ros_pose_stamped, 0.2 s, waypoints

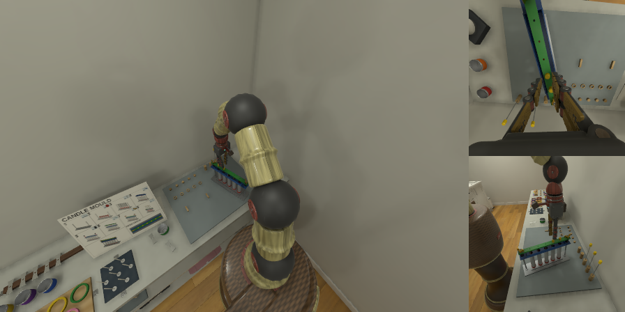R 585 -178 253, 0 0 -100, -11 99 0, 24. Base. Camera 41 143 1057, 52 -39 -76, -60 -80 0
pose: {position: {x: 0.5847, y: -0.1779, z: 0.2525}, orientation: {x: 0.054, y: -0.999, z: 0.000, w: 0.001}}
gripper: {position: 0.0237}
base: {forward: 0.0000, left: 0.0000, turn_left: 0.000}

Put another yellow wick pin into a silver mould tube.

pose: {position: {x: 0.6185, y: -0.1841, z: 0.2660}, orientation: {x: 0.057, y: -0.998, z: 0.000, w: 0.001}}
base: {forward: -0.0001, left: 0.0000, turn_left: 0.000}
